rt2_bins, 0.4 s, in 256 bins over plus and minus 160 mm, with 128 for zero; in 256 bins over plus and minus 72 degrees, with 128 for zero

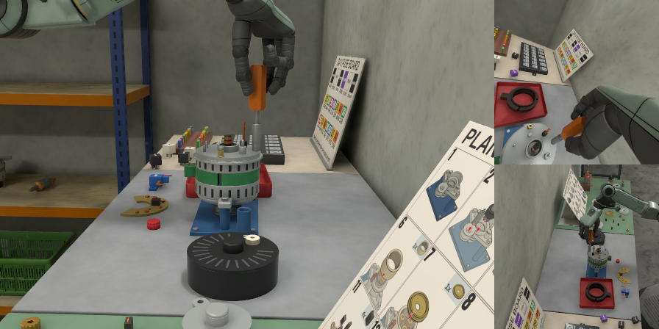R 652 -204 256, 0 0 -100, 95 31 0, 35, tips 19 29 149, 31 83 150, 8 83 150, -13 48 80. Base. Camera 237 -950 323, 45 86 -25, 89 -46 2

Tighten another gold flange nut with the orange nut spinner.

0 128 128 128 128 128 182 211 128 134 128 128 121 129 128 122 128 128 128 128 128 128 128
